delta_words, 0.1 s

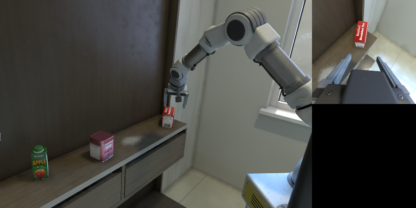R 118 370 1057, 4 82 57, 100 0 -7, 80. Camera 543, 2 33 94, 100 -7 0

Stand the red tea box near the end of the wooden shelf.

R left 14 down 20 away 45 tipaway 10 cw 3 tipright 1
